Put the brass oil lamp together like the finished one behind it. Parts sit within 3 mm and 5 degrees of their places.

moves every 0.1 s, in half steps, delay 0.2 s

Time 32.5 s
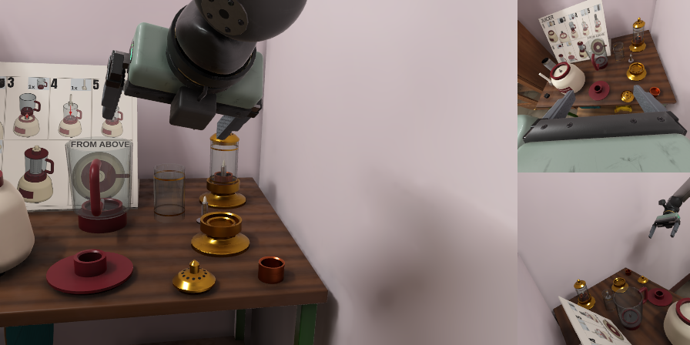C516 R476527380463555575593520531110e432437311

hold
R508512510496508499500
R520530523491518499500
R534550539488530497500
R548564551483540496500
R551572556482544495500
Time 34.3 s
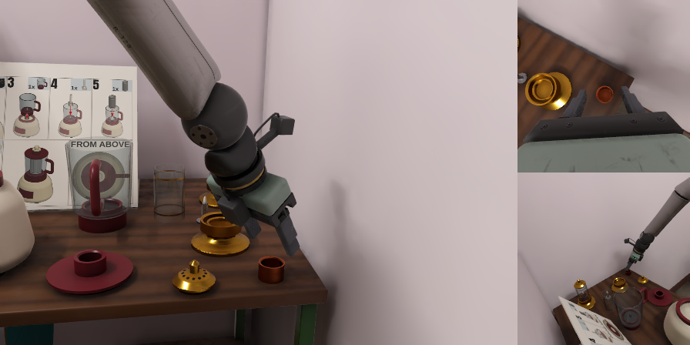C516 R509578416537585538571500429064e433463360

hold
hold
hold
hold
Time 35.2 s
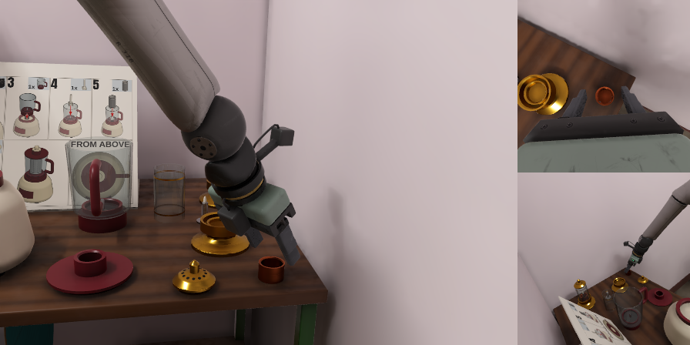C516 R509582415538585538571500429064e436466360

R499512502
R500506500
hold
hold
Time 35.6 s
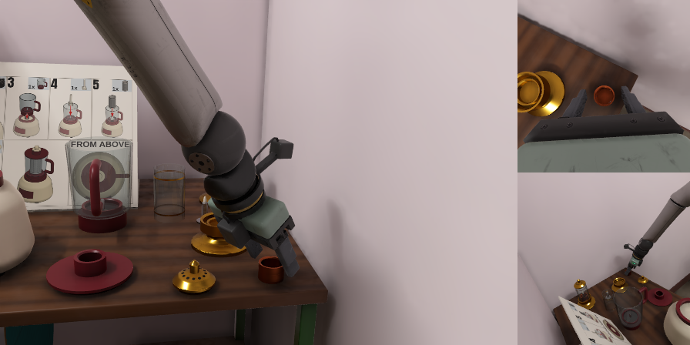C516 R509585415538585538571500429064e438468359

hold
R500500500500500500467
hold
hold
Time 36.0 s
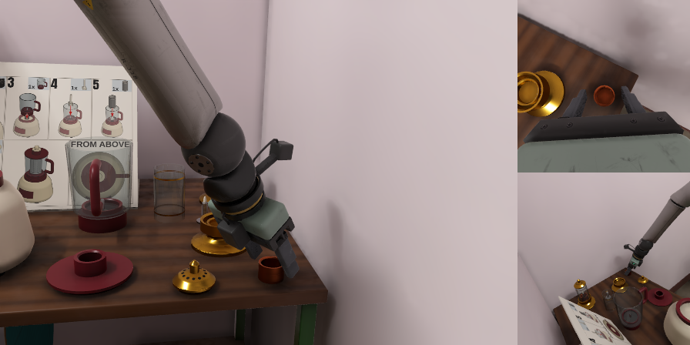C516 R510586415538585538571500429038e439468359

hold
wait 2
R498476503500498500490
R492452512
R477436528500496500500
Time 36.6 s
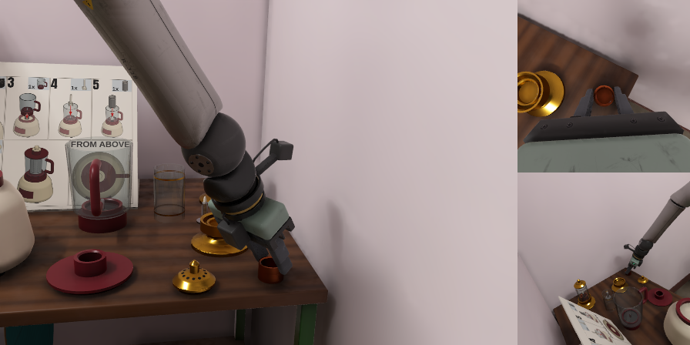C516 R509582416537585538571500430038e437467360

R462438547500494500500
R452452561498494499500
R444470573498494499500
R442484576500494500500
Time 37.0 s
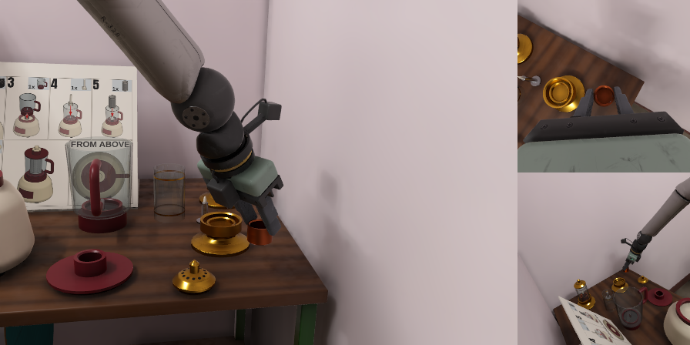C516 R502571425536585539574500432038e422462367

R445494571500496500500
R457504558500496500500
R471512536501496498500
R487514516
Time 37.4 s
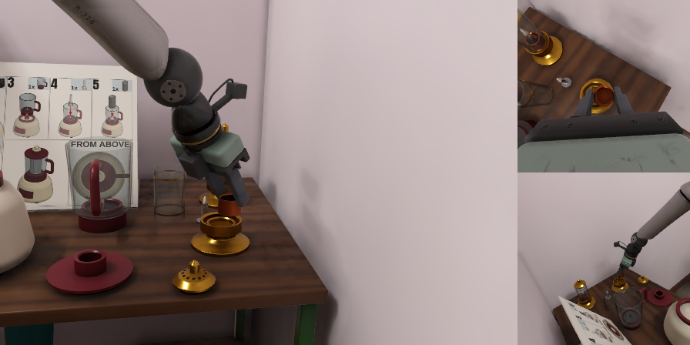C516 R489570441535585540576500435038e411465375

R494512506
R500506500
R501502498
hold
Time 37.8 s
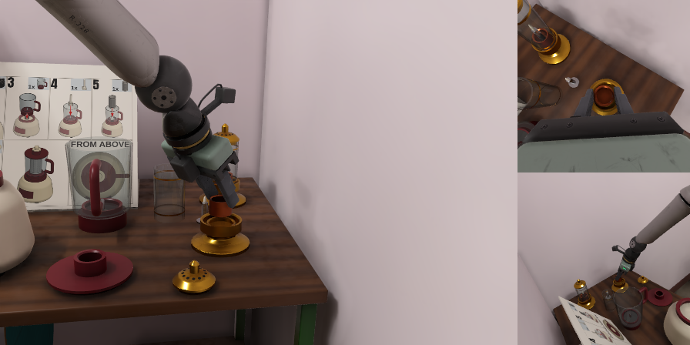C516 R488572442535584541577500436038e411466376

hold
R500500500
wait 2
R501508498
R501518498
R503520499
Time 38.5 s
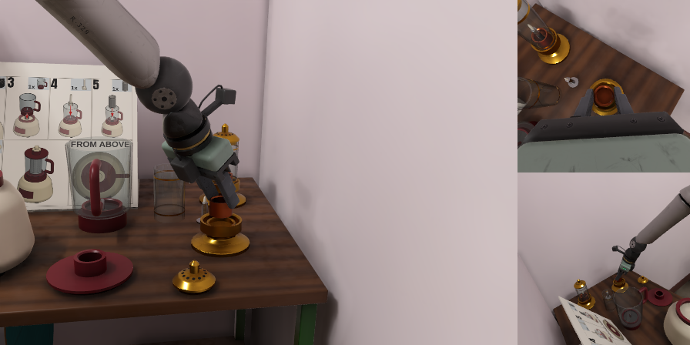C516 R488573442535584541577500436038e412466376

R503518499
R500516500
R498512499
R501506498
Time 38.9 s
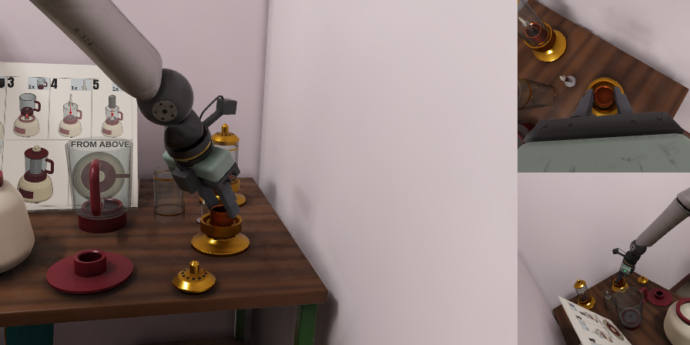C516 R489577442534584541577500436038e414468376

R500504500
hold
hold
R500504500499500502523
hold
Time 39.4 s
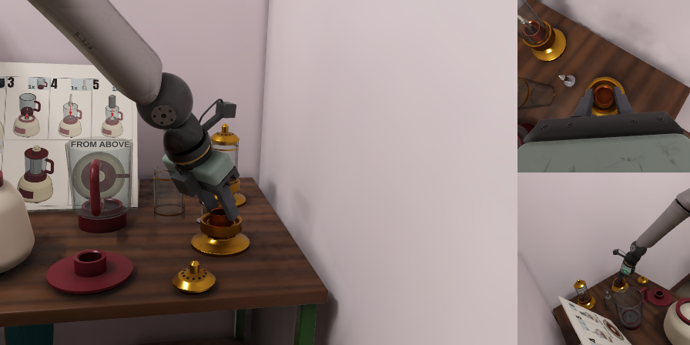C516 R489577442534584541577500436038e414468376

hold
hold
R501490503501496498500
R498476506501488498500
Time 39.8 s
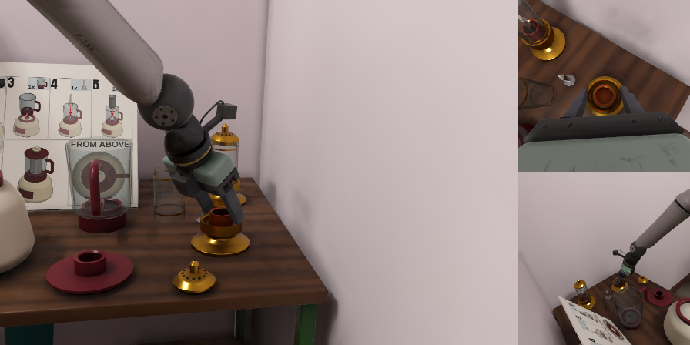C516 R489578442534585541577500436061e414469376

R495468511503480499500
R489468519503472499500
R489472527503470499500
R486482532506468499500
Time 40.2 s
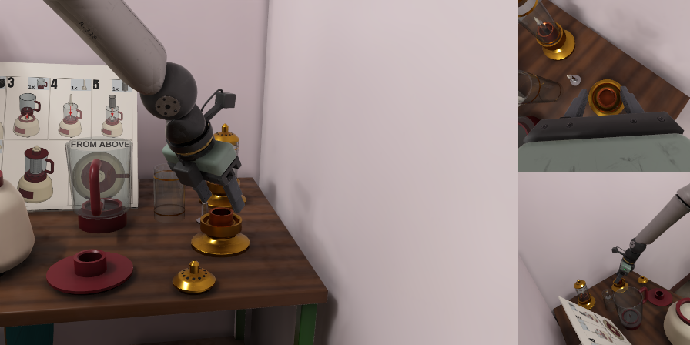C516 R487571446527584548587500450061e418465372

R483490537506468499500
R484494538503468499500
R481500540503468499481
R483506539506468499500
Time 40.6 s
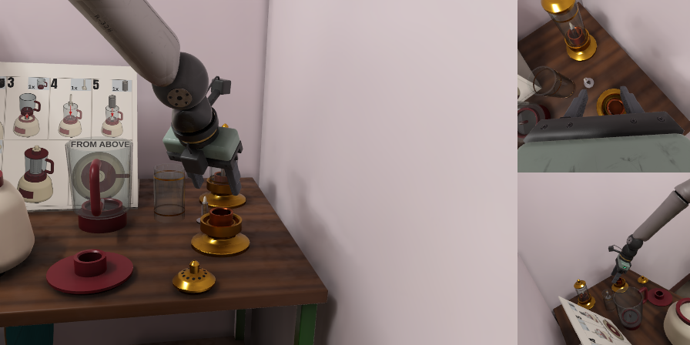C516 R484569453517582555595501470061e424466369

R482508541506468499500
R481510543503468499500
R483510537503474499500
R487508527503480499500
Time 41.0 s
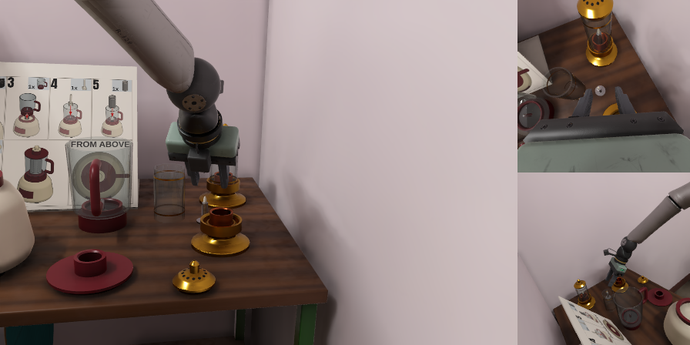C516 R479571463502580559600500497042e429472370

R492508516503488499500
R497510508
R499510502
R500504500
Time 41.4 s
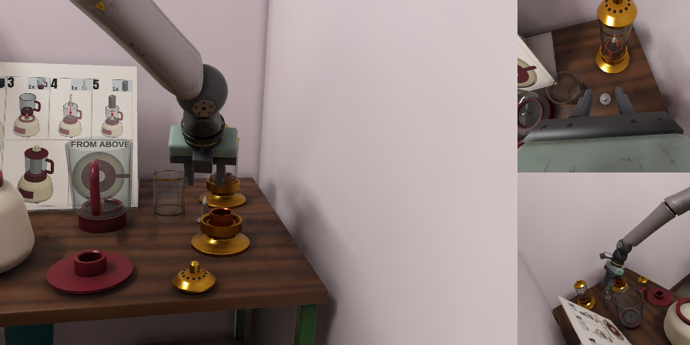C516 R478572466497580561600500505042e431477371

hold
hold
hold
R500516500
R500530500
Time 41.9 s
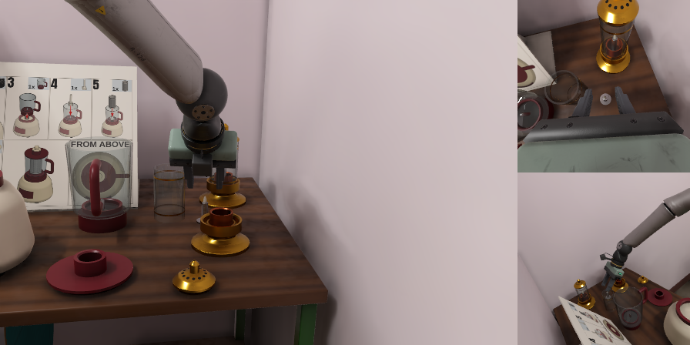C516 R478573466497579561600500504042e432477371

R503538499
R501536498
R500530500
R499520502
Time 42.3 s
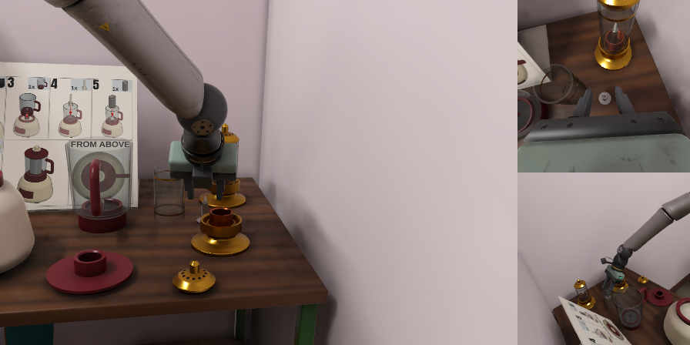C516 R478581466497579561600500504042e434481372

R500510500
hold
hold
hold
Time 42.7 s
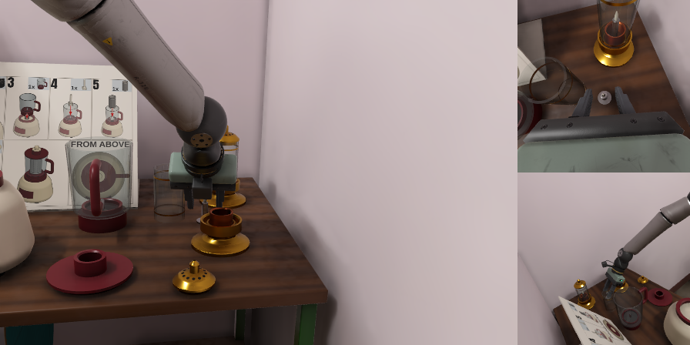C516 R478583466498579561600500504042e435483373

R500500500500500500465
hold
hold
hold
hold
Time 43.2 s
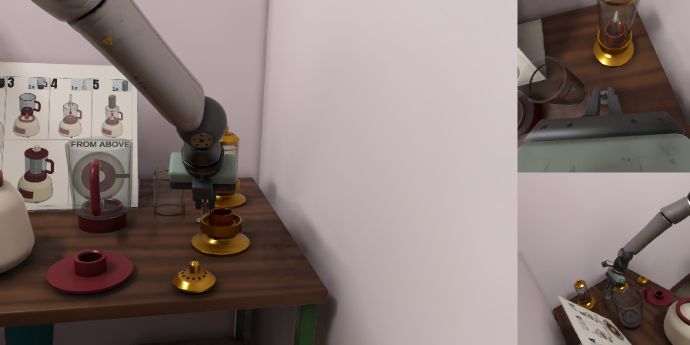C516 R478583466498579561600500504011e435483373

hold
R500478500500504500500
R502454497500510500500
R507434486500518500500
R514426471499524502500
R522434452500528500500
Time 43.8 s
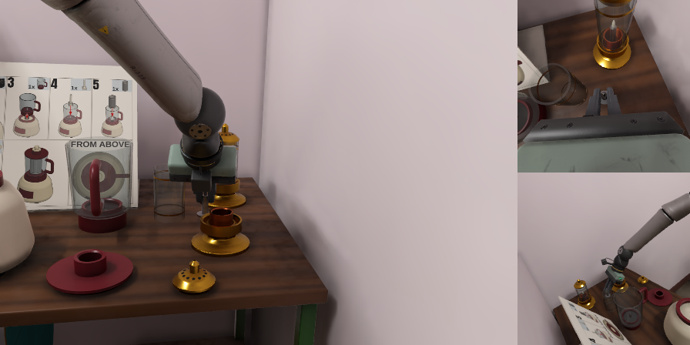C516 R479574465502579561600500496012e431476371

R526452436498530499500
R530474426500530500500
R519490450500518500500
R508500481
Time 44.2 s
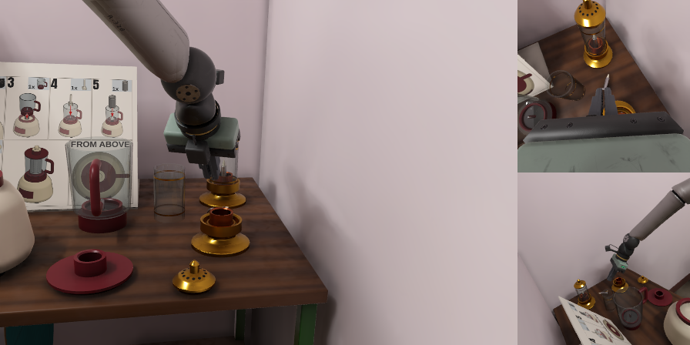C516 R484563453514579559597500477004e427462363

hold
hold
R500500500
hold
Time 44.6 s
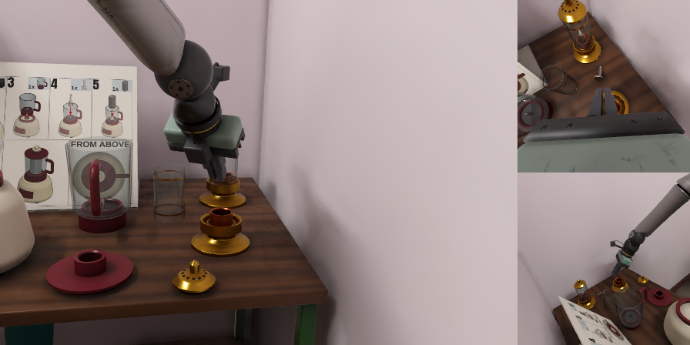C516 R485563449517579558596500472004e427460362

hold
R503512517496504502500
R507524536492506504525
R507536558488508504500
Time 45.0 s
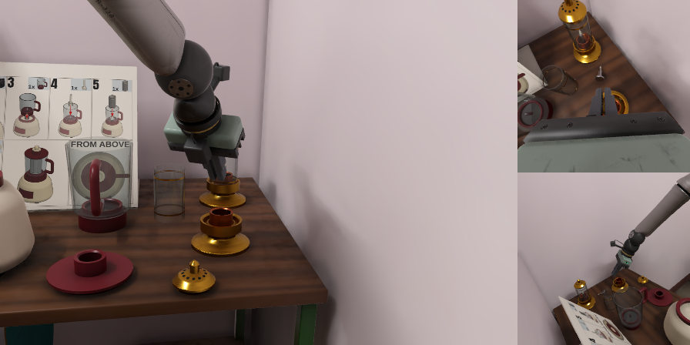C516 R486564450517580557596500471004e426462365

R512540565485512504500
R511544570484512506500
R510542567485512504500
R508532553488510504500
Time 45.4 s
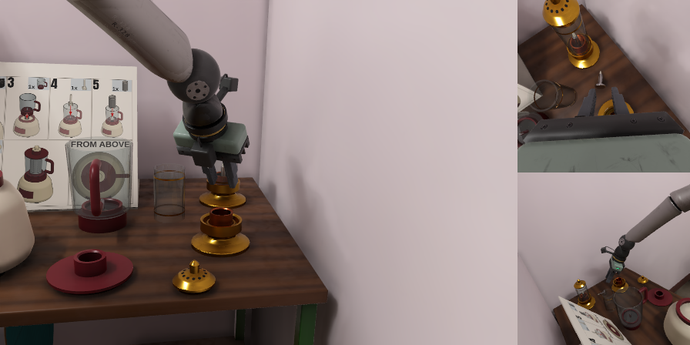C516 R487571462518586548594501465029e420481380

R504522537493506503500
R505514518497504501500
R501512506
R500508500
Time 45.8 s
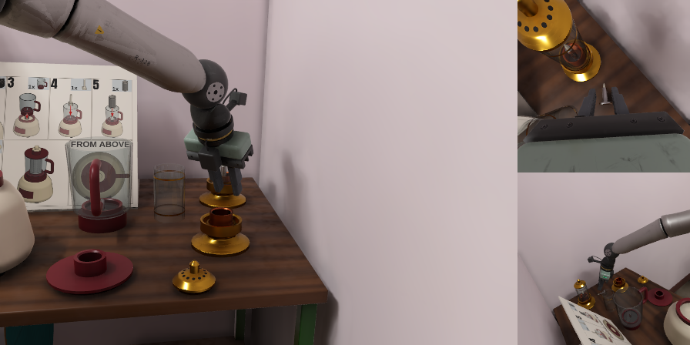C516 R489578472518590539591500459029e421497386

hold
hold
hold
R502514501500494500500
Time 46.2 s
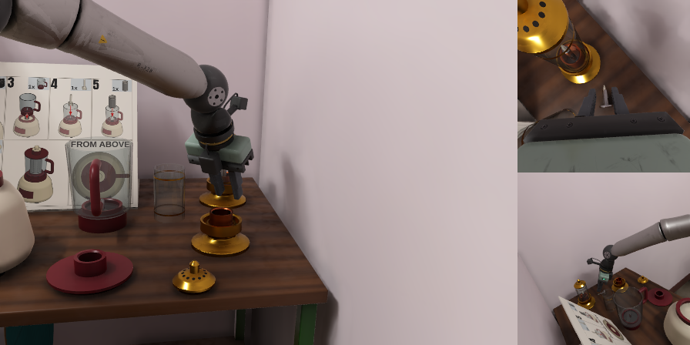C516 R489579472518590540591500459029e421498386

R502528501500490500500
R502536501
R500534500
R501532498
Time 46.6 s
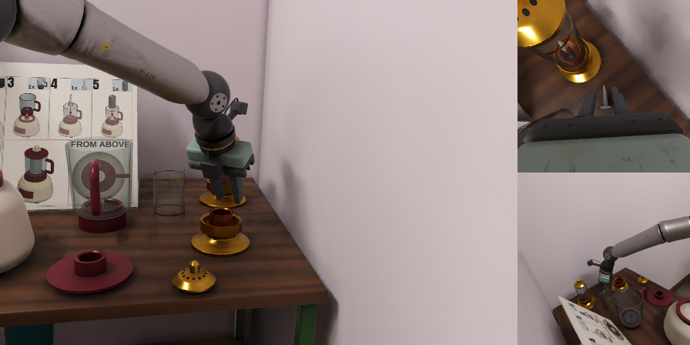C516 R489584473516590540593500463029e423501385

R502522501
hold
hold
R500498500500500500478
